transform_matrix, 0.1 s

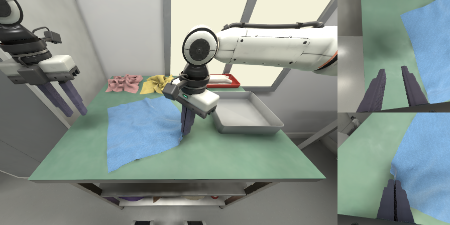R 400 -60 43, -1 0 -100, 77 64 0, 2. L 430 309 103, 0 0 -100, 17 -99 0, 34. Base. Head 0 43. Camera 153 0 355, 73 0 -68, 0 -100 0
right matrix: -0.642 0.766 -0.006 0.400 0.766 0.642 -0.001 -0.060 0.003 -0.005 -1.000 0.043; gripper: 0.002
left matrix: 0.985 0.172 0.005 0.430 0.172 -0.985 0.000 0.309 0.005 0.000 -1.000 0.103; gripper: 0.034
base: 0.000 0.000 0.000
head: 0.000 0.749

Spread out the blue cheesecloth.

right matrix: -0.682 0.732 0.003 0.398 0.732 0.682 -0.001 -0.064 -0.003 0.002 -1.000 0.040; gripper: 0.003
